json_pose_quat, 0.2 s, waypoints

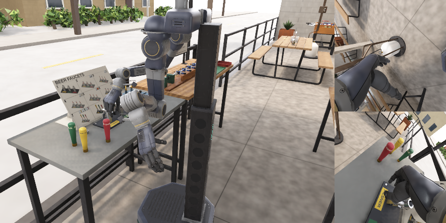R 373 93 86, 0 0 -100, 20 98 0, 15, tips 15 26 124, 15 68 126, 6 43 74, -10 40 66, -21 39 59. L -29 463 138, -58 -43 -69, 5 -87 50, 96, tips 15 12 123, 21 -106 124, 4 -106 125, -13 -107 122, -28 -104 102. Base. Camera -269 1202 682, 26 -87 -42, -96 -30 3
{"right": {"position": [0.373, 0.093, 0.086], "rotation": [0.002, 0.103, 0.995, 0.000], "gripper": 0.015, "thumb": [0.015, 0.026, 0.124], "index": [0.015, 0.068, 0.126], "middle": [0.006, 0.043, 0.074], "ring": [-0.010, 0.040, 0.066], "little": [-0.021, 0.039, 0.059]}, "left": {"position": [-0.029, 0.463, 0.138], "rotation": [0.251, 0.917, -0.056, -0.303], "gripper": 0.096, "thumb": [0.015, 0.012, 0.123], "index": [0.021, -0.106, 0.124], "middle": [0.004, -0.106, 0.125], "ring": [-0.013, -0.107, 0.122], "little": [-0.028, -0.104, 0.102]}, "base": [0.000, 0.000, 0.000]}

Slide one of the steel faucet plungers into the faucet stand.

{"right": {"position": [0.387, 0.089, 0.086], "rotation": [0.000, 0.102, 0.995, -0.005], "gripper": 0.014, "index": [0.015, 0.067, 0.126], "middle": [0.006, 0.043, 0.073]}}
